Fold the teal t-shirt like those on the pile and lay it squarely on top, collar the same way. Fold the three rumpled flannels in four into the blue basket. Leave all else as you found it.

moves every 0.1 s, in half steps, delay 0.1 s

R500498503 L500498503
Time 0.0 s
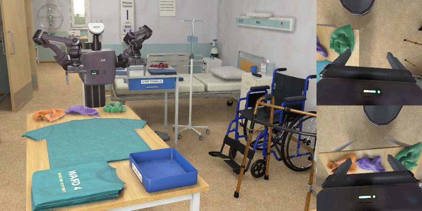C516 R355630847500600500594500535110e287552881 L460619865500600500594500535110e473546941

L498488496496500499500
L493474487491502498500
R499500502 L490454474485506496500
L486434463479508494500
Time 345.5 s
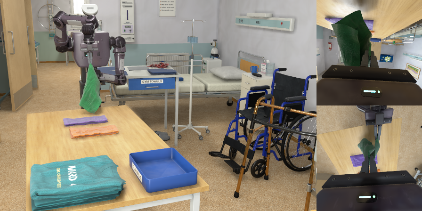C516 R386589822502600497596499526003e328519876 L397634830525531408596500526005e419642951

hold
hold
hold
hold
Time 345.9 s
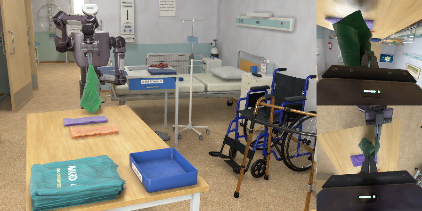C516 R386589822502600497596499526003e328519876 L397634830525531408596500526005e419642951

hold
hold
hold
hold
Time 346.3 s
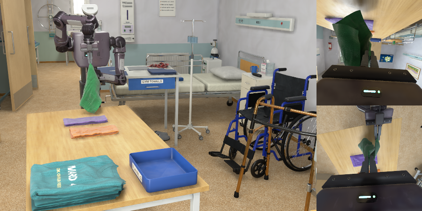C516 R386589822502600497596499526003e328519876 L397634830525531408596500526005e419642951

hold
hold
hold
hold
hold
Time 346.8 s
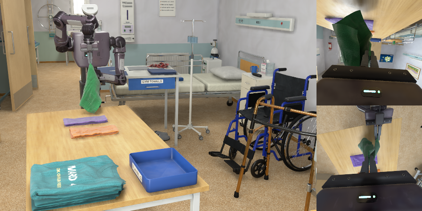C516 R386589822502600497596499526003e328519876 L397634830525531408596500526005e419642951

hold
hold
Le512498491
Le538490474
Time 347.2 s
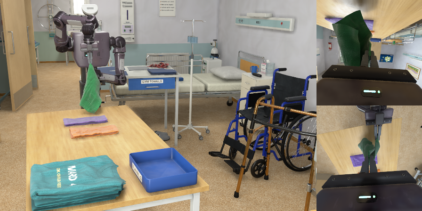C516 R386589822502600497596499526003e328519876 L397634830525531408596500526005e419642951

Le563480455
Le572472447
Le569466445
Le563460445
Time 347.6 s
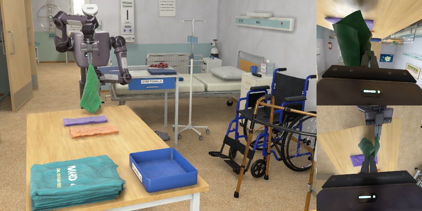C516 R386589822502600497596499526003e328520876 L397634830525531408596500526005e431638943

Le556454445
Le550448445
Le545446449
Le539442450
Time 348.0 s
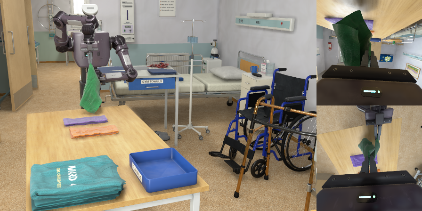C516 R386589822502600497596499526003e328519876 L397634830525531408596500526005e443628931

Le535440452
Le530438455
L498498503e524438460
Le520438465
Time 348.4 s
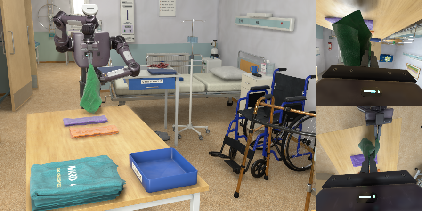C516 R386589822502600497596499526003e328519876 L397634830525531408596500526005e451615919

Le521440470
Le517448478
Le517456485
Le516462492
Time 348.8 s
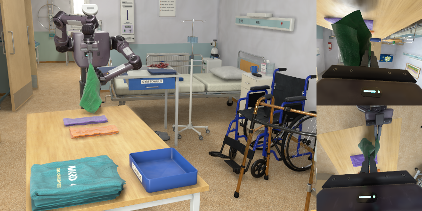C516 R386589822502600497596499526003e328519876 L397634830525531408596500526005e454600911

Le517468498
Le517476501
Le516482502
Le515484504
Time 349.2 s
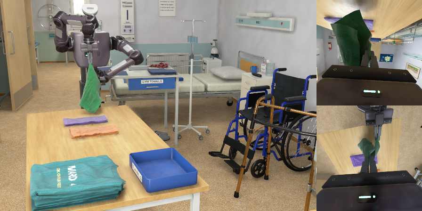C516 R386589822502600497596499526003e328519876 L397634830525531408596499527005e457590908

Le513486505
Le513490505
hold
R498498503500496500500 L502498504503502500500e516500512
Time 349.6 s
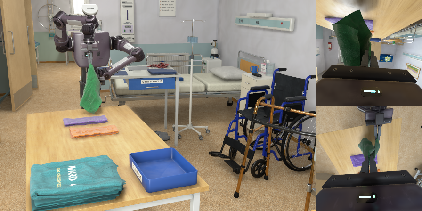C516 R386589822502600497596499526003e328519876 L397634830525531408596500526005e459584908

R498498503497490500500 L508498506505506497500e526504523
R499500504497484500500 L515492510511512493500
R499500504499478502500e508494509 L520492513516518490500
R498498506498474503500 L526488513517520488500
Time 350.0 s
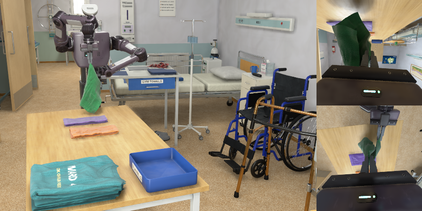C516 R385590821502600497594499535003e327519876 L399633831521536409598495520004e465586913

R498498506496472502500 L526486513518520486500
R496500505496472502500 L524484511518520486500
R494498501496472502500 L524484509518522486500
R494500501496472502500 L524482509518520486500
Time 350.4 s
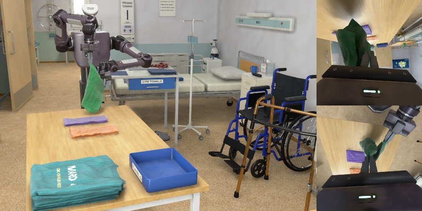C516 R385589822501600494584502554003e327516878 L405631833511547413599483503004e474599930

R495500503498472503500 L524482509518520486500
R495500503498470503500 L524482509518520486500
R496500505496470502500 L525482510521520486500
R496498502496472502500 L525480510521518486500e443536466
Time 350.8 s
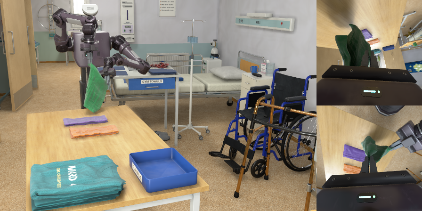C516 R385590822500600492570505571003e326515879 L411627835503558419595474485004e469614938

R496498502499472502500 L524478509520518485500e464502452
R495500503499472502500e499506494 L518476506518520486500e518440445
R496500505496474502500 L518476506518520486500e560388453
R496500505496474502500 L523478510520518488500e563376468
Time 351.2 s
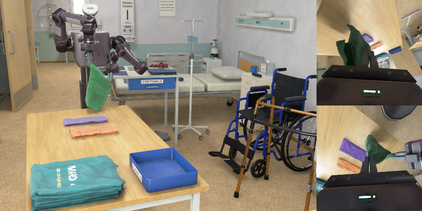C516 R384590822501600490553508584003e325514880 L415623836498569428589469467004e464613930

R496498505496472502500 L524476511520520488500e546388480
R496498505496472502500e499504494 L521476512521520486500e532396485
R495498503498472503500 L519474508520520488500e523402487
R495500503499472502500 L518474506518520486500e511408489
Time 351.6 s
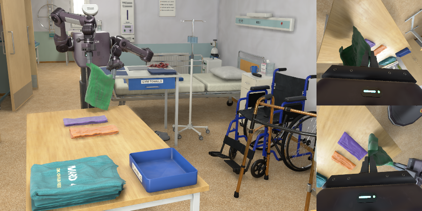C516 R384590823501599488534511593003e322514880 L421618838496580440580466450004e475588925

R496500502497472500500e497504495 L518474509518522486500e505412491
R496498502496472502500 L518472509520522488500e497414490
R495500503498472503500e497510490 L518470509520520488500e490418490
R496498505498472503500 L517470508518520486500e485418490
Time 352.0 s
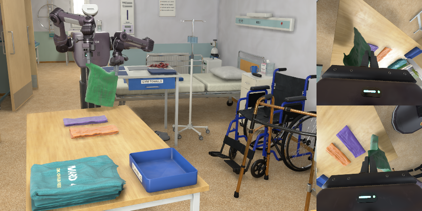C516 R384590823502599486513513598003e321513880 L425613840496588453567468433004e477568924

R495500503496472502500 L517470508518520486500e477424487
R495500503496472502500e495504493 L517470508520520488500e471426488
R495498503497472500500 L515468507520520488500e466424488
R496500502499472502500 L515468507518520486500e459426488
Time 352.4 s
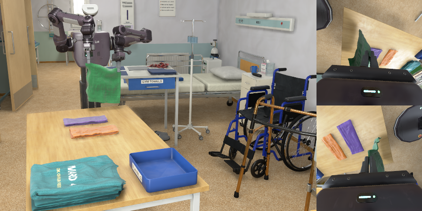C516 R383590823504599485491515598003e318514879 L430607841498594467553473420004e474551923

R496498502498472503500 L515466507520520485500e453428489
R496498505496474502500e498504496 L515468507518518486500e449436488
R498498503497478500500 L511472506515516491500e455450490
R498500503499484502500e500508490 L506480505511512493500e465466493
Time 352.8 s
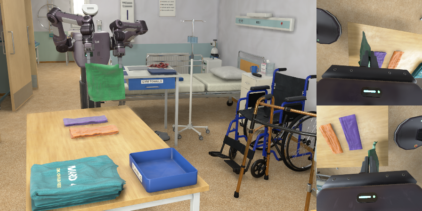C516 R383590823506599484472517594003e316513880 L433600842504598480539480410005e465535921

R498498503499492502500 L503488502e475478493
L502496504502502497500e484490495
R499498502500498500500
hold
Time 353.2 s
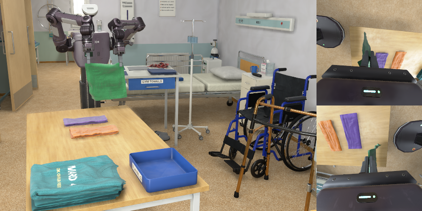C516 R383590823506599484466517593003e315514879 L434598842506598484534483408005e460529921

L499498502
hold
hold
hold
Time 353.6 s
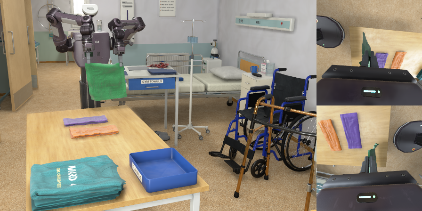C516 R383590823506599484466517592003e315514879 L434598842506598484534483408005e459529921

R498500503
hold
hold
hold
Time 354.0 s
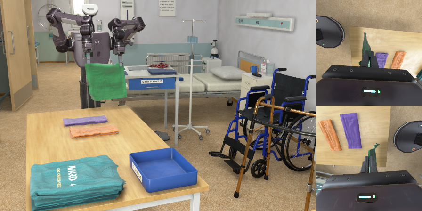C516 R383590823506599484466517592003e315514879 L434598842506598484534483408005e459529921

hold
hold
hold
hold
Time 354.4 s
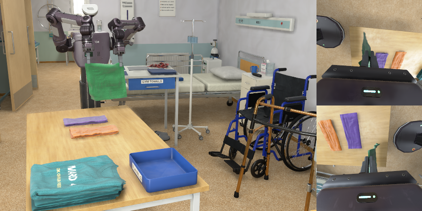C516 R383590823506599484466517592003e315514879 L434598842506598484534483408005e459529921

hold
hold
hold
hold
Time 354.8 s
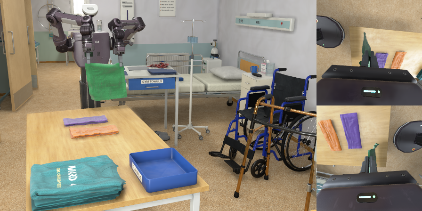C516 R383590823506599484466517592003e315514879 L434598842506598484534483408005e459529921

hold
hold
hold
hold
